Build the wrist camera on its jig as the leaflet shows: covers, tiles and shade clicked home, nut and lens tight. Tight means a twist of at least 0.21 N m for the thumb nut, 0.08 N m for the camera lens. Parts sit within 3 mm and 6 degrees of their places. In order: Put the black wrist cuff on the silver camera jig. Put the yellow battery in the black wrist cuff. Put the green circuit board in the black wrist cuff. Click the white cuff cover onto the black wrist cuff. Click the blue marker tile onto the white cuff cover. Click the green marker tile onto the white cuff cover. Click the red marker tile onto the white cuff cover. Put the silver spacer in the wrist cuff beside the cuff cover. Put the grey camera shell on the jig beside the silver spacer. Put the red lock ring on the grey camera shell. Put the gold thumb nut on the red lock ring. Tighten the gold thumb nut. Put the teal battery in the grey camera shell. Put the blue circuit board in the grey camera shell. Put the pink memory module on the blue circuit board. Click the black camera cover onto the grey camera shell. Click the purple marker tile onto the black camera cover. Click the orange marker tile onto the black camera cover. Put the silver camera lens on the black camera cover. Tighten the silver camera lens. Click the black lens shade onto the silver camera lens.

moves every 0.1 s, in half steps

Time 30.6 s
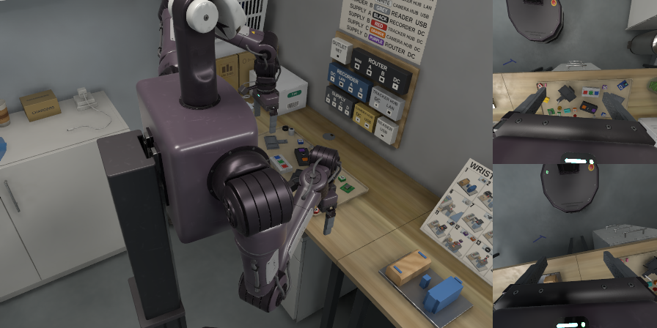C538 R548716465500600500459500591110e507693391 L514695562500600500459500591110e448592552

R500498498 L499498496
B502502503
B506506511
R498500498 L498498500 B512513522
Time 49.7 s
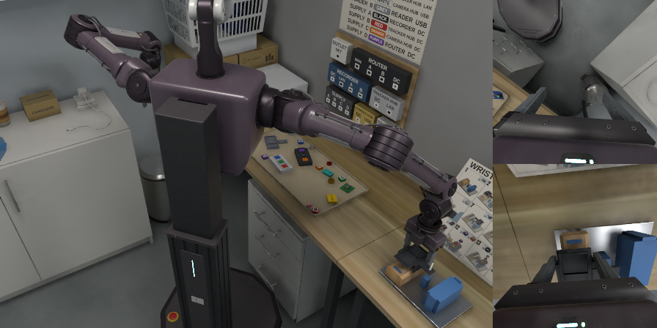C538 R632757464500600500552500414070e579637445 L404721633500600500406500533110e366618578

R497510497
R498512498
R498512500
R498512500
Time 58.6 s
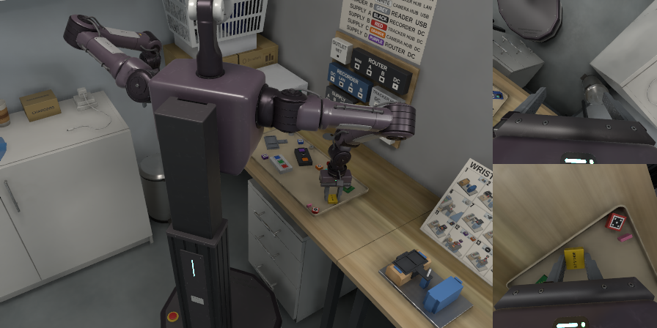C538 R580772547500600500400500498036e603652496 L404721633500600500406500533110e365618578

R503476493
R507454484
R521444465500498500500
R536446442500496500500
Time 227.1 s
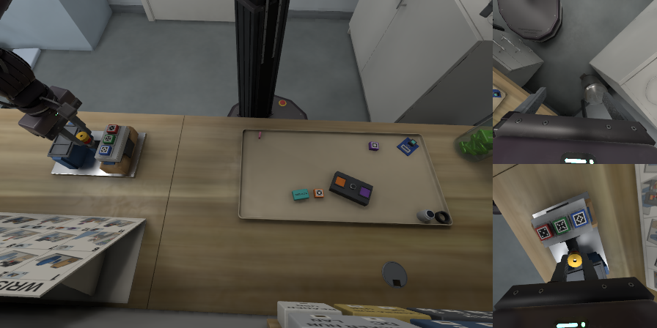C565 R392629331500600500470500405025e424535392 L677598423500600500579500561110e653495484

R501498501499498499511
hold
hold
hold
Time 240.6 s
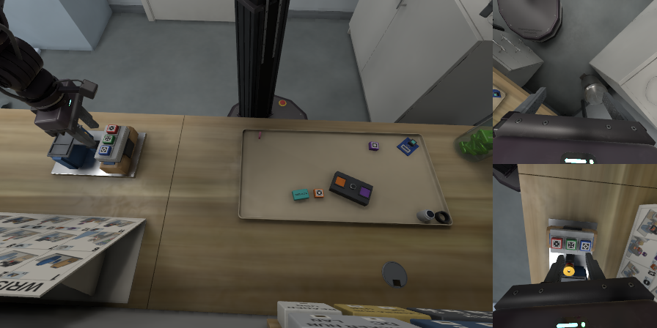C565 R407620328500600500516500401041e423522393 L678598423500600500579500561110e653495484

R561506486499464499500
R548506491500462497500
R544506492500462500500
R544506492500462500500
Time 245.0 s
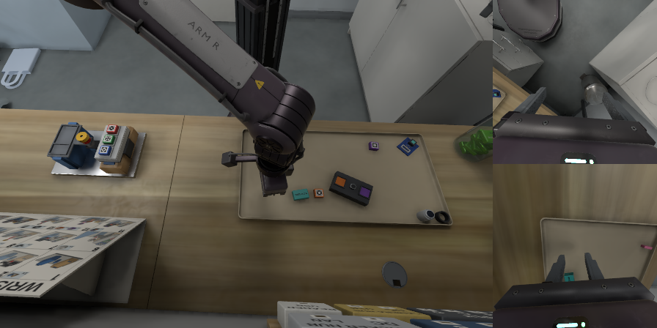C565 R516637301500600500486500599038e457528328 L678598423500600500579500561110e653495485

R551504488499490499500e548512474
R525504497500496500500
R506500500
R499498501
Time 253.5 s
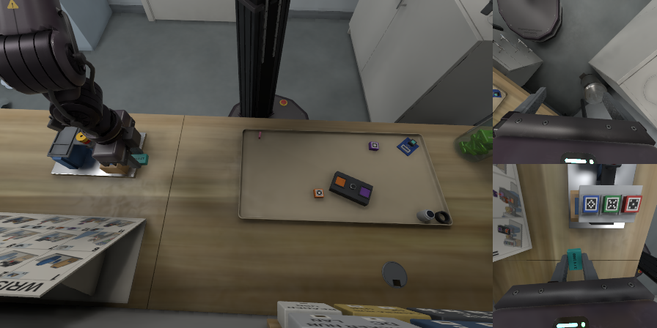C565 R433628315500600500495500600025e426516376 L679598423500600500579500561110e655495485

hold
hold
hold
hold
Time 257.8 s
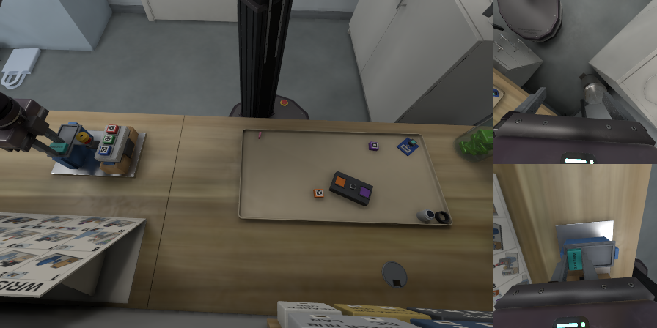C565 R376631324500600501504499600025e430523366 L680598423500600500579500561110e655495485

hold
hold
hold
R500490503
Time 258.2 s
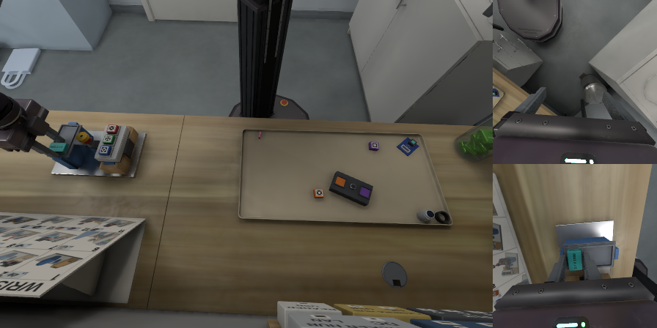C565 R376631324500600501504499600034e430523366 L680598423500600500579500561110e655495485

R499476501
R503462503
R507450504
R518436504
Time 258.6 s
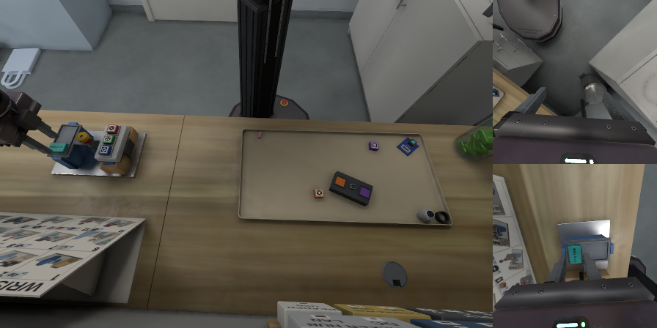C565 R376623325500600501504499600033e429518369 L680598423500600500579500561110e655495485

R540424505e490456551
R562428507499500499497e490456565
R584444508
R599464509500498500500
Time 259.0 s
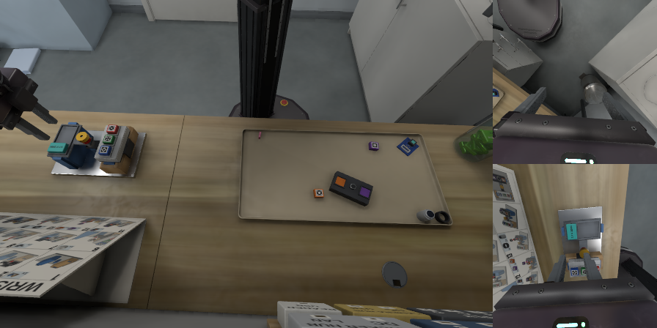C565 R389609325500600500504500600033e427508382 L680598423500600500579500561110e655495485

R606482508501496499500
R609498508501494499500
R609510508499492499500
R608514509499490499500e499506524
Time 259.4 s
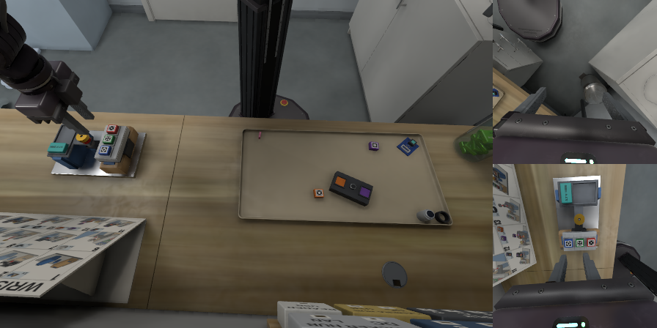C565 R413608327499600500499500600030e427505392 L680598423500600500579500561110e655495485

R606514511501490499500e497510514
R606514511501490499500e497512503
R605516509500488497500
R606516508499488499500
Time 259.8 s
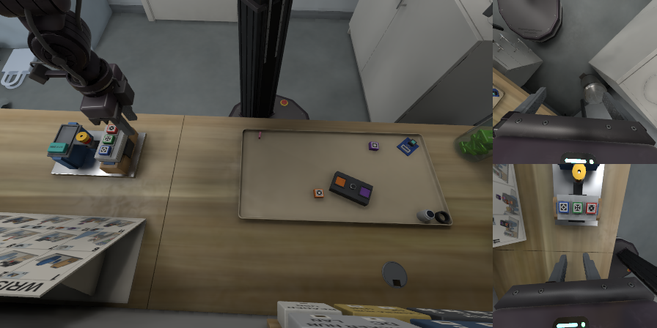C565 R436611329500600500491500600030e426508393 L680598423500600500579500561110e655495485

R606516508500490500500
R605516509501490499500e496518466
R605516509501488499500e499524455
R605516509500488500500
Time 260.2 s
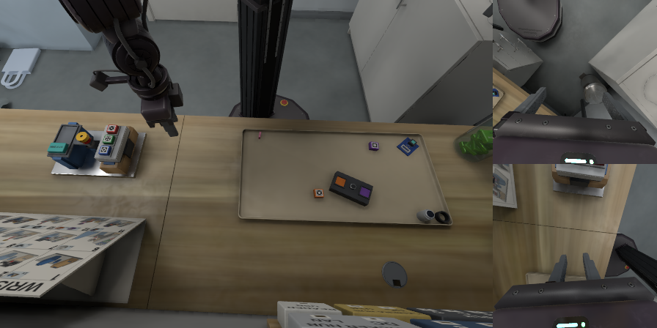C565 R460615330500600500483500599030e426511386 L680598423500600500579500561110e655495485

R605516509500488500500
R605514509500488500500
R605514509500490497500
R605516509500490497500
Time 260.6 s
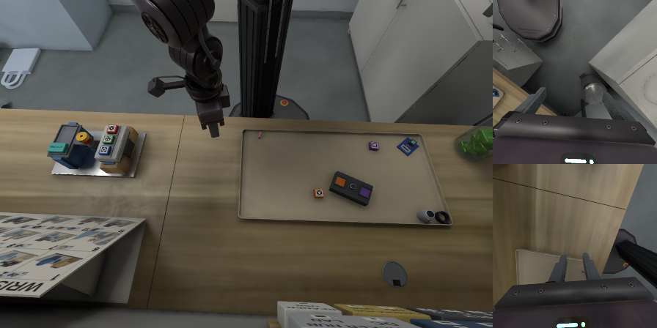C565 R483618332500600500474500597030e429515369 L680598423500600500579500561110e655495485

R605516509500488500500
R605516509500488500500
R606516508500488500500
R605514509500488500500
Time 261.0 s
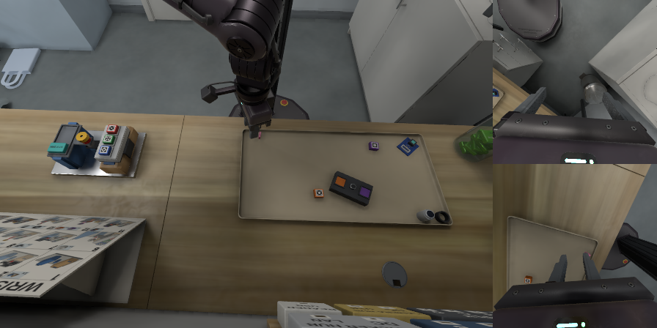C565 R506622333500600500466499594030e440523346 L680598423500600500579500561110e655495485

R606514511500490500500
R605514509499490499500e600528416
R605514509499488499500
R605514506500488500500
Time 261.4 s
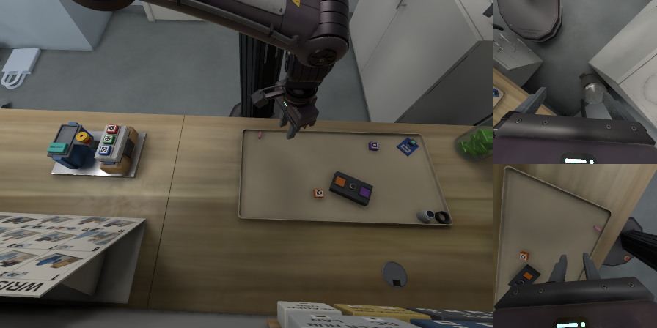C565 R530626335500600500458500591030e462530328 L680598423500600500579500561110e655495485

R605516509501488499500
R605516509501488499500
R605514509500490500500
R605514509499490499500e618508481
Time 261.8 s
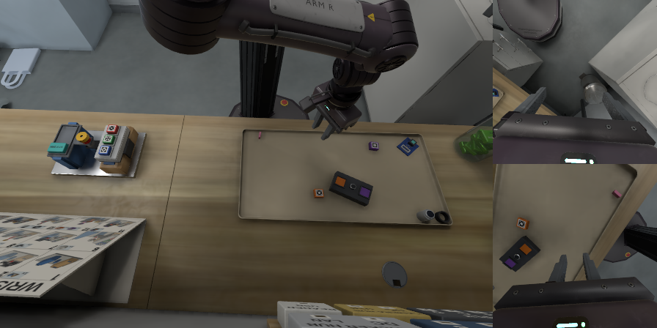C565 R553629337499600501451499587030e487536319 L680598423500600500579500561110e655495485

R603514508499488499500e614496488
R603514508499488499500e612502499
R603514508500490500500e609510510
R603514508500490500500e604512519
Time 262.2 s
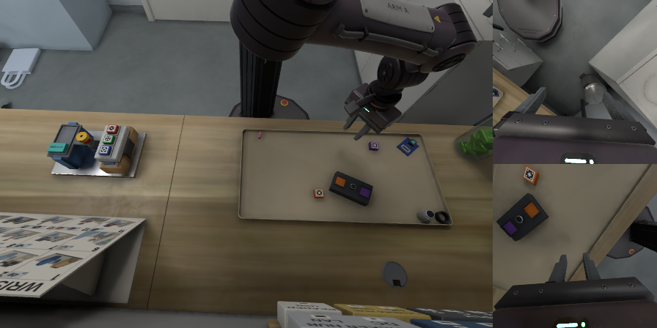C565 R577633339499600500443499582030e512537319 L680599423500600500579500561110e655495485

R603514508500490497500e601514528
R601516508500494497500e597512535
R598514508499496499500
R582512507
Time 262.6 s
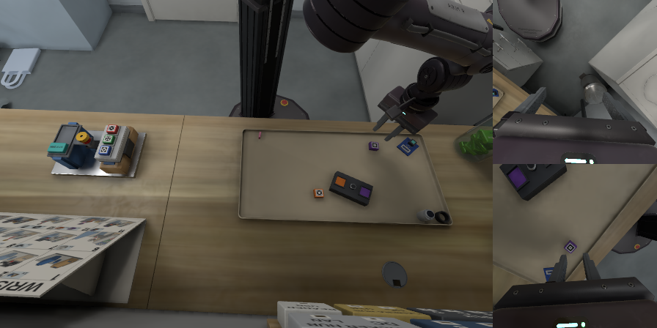C565 R597636340500600501439499580030e533539327 L680598423500600500579500561110e655495485

R562508504
R538504503
R514500503
R500498500
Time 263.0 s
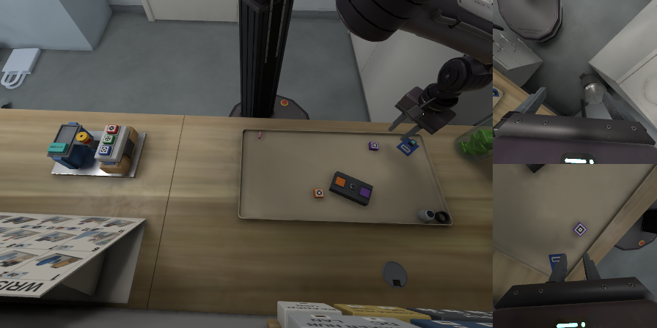C565 R610638341499600500439500579030e542540332 L680599423500600500579500561110e655495485

hold
hold
hold
R497498500
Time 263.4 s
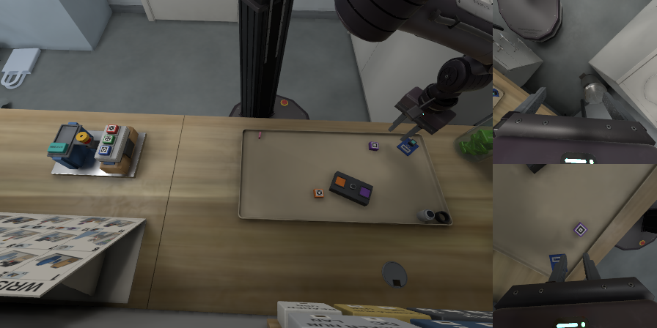C565 R610638341500600500439500579030e542540332 L680598423500600500579500561110e655495485

R494498497
R491498497
hold
hold
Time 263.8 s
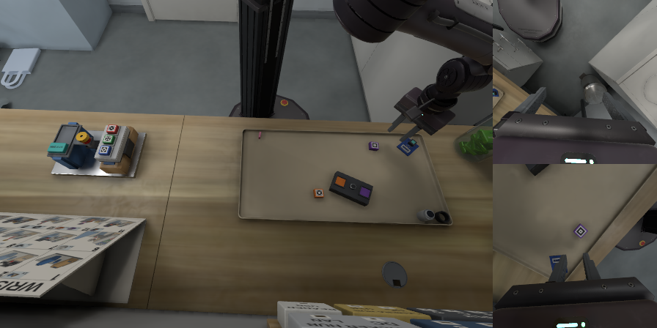C565 R609638341500600500439500579030e541540332 L680599423500600500579500561110e655495485

hold
B502502500
B510510500
B520520500
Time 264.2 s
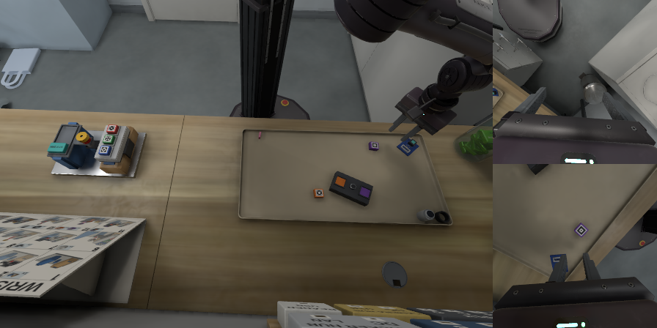C565 R610638340500600500439500579030e544540332 L681598423500600500579500561110e657495485

R506502500501498501500 B527527501
B527527501
R501500501500500500500 B519519501
B508508500
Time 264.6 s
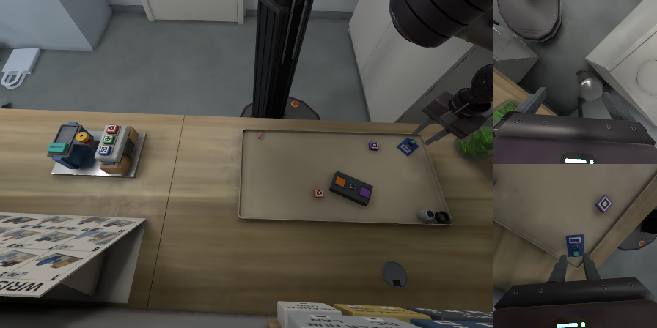C565 R628639338499600501438499579030e559540330 L700600421499600500579501561110e672495483

hold
hold
hold
hold
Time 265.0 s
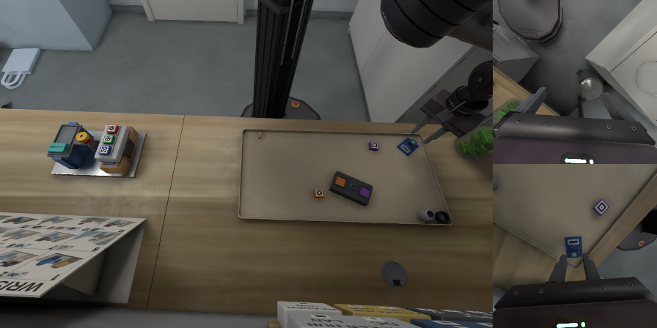C565 R625637339501600500438500579030e558540329 L696597421500600500579500561110e672495484

hold
hold
hold
hold
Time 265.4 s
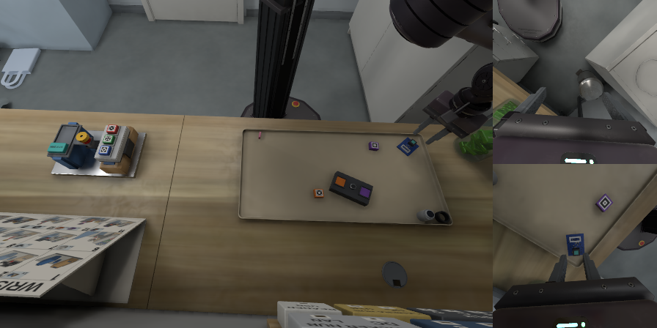C565 R627638339500600500438500579030e559540330 L698599421499600500579500561110e672495483

hold
R497516503
R500534506
R499542507500502500500
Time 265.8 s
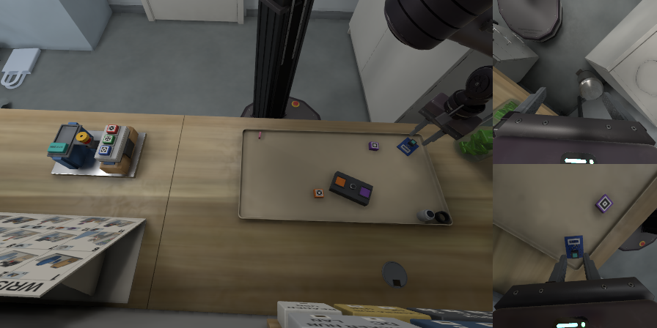C565 R626642339500600500438500579030e559542331 L698599421500600500579500561110e672495483

R497538503
R496530502
R496520502
hold
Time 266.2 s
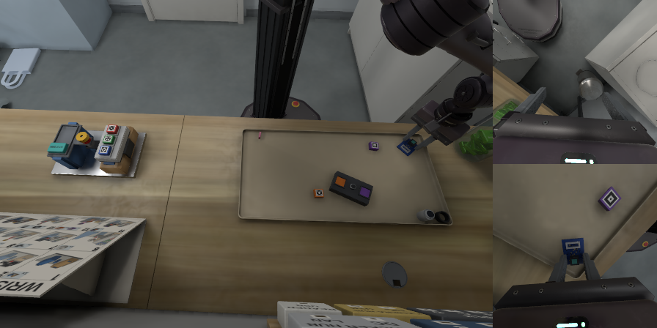C565 R626649339500600500439500579030e560546333 L698598421500600500579500561110e672495483

hold
R497498500500500500470
hold
hold
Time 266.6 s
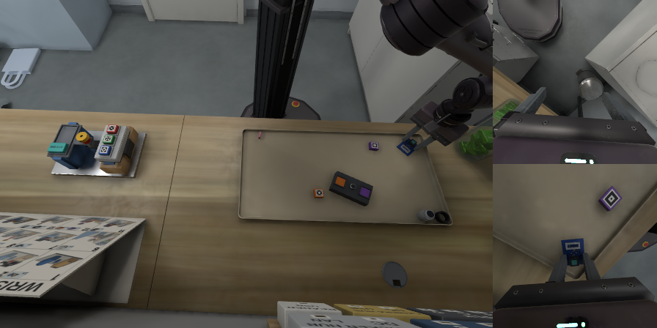C565 R626649339500600500439500579030e560546333 L698599421500600500579500561110e672495483

hold
hold
hold
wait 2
R494474500
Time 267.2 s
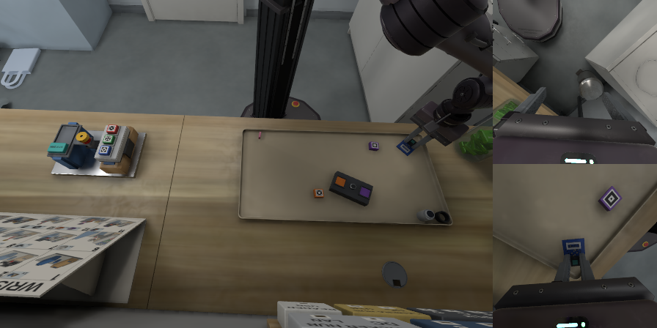C565 R626649340499600500439499579017e560546333 L698599421500600500579500561110e672495483

R486450500
R465434499
R441432498500502500500
R418444499500508500500
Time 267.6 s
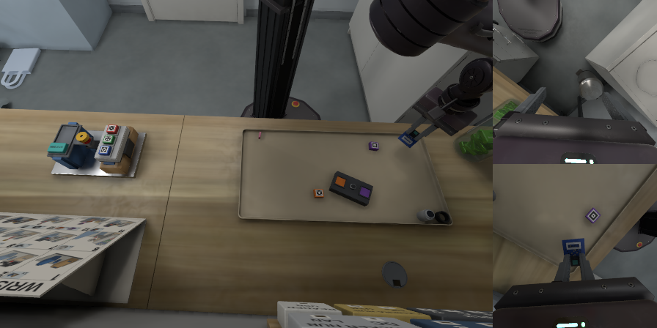C565 R617635339500600500440500580017e552540325 L698599421500600500579500561110e672495483

R404462499500514500500e420476459
R397478498500522500500e420468465
R394488498501530501500e416474472
R394494498501536501500
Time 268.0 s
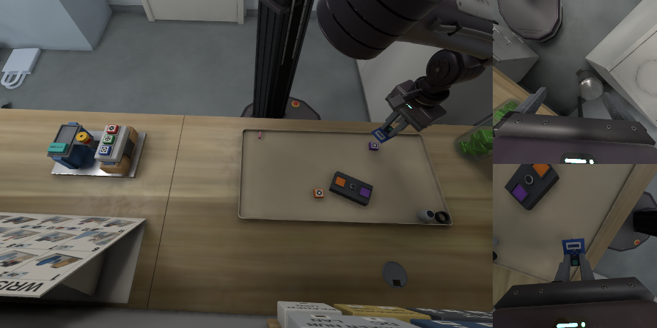C565 R595630339500600500456500590017e532535317 L698599421500600500579500561110e672495483

R394496498501536501500
R392496499501536501500
R392496499500536500500
R392496497500536500500
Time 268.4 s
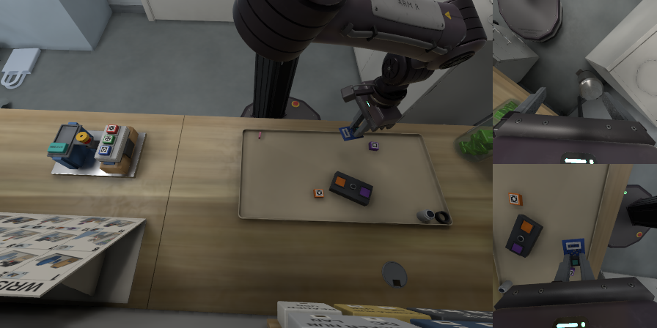C565 R572630338500600500483500598017e510534316 L698598421500600500579500561110e672495483

R394496498500536500500
R394498498501536501500
R394498498501536501500e396478536
R394496498500536500500
